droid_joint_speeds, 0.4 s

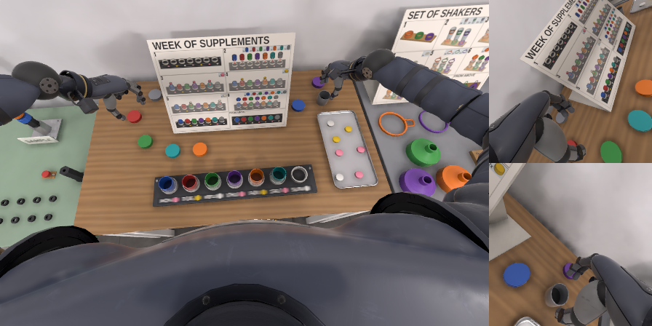R joints 47 57 -66 84 54 -40 26, 596 -359 80, -1 0 -100, 99 13 -1, 58, tips 15 10 125, 24 83 125, 7 83 125, -10 40 66, -21 39 59. L joints 64 70 -83 102 84 -38 -10, 520 300 152, 0 0 -100, -77 64 0, 58, tips 15 -10 124, 24 -83 126, 6 -83 125, -10 -40 66, -21 -39 60. Torso joints 809. Base. Head -6 69. Camera 106 -6 675, 36 -4 -93, -10 -100 0

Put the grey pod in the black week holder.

[-0.01, -0.03, 0.00, -0.07, 0.02, 0.03, -0.05, 0.39, 0.000, 0.000, 0.000, 0.000, 0.000, 0.000, 0.000, 0.000, 0.000, 0.000, 0.000, 0.000, 0.000, 0.000, 0.000, 0.00, -0.01, 0.00, -0.01, 0.00, 0.00, 0.00, 0.40, 0.000, 0.000, 0.000, 0.000, 0.000, 0.000, 0.000, 0.000, 0.000, 0.000, 0.000, 0.000, 0.000, 0.000, 0.000, 0.000, 0.000, 0.000, 0.000, 0.00, 0.00]
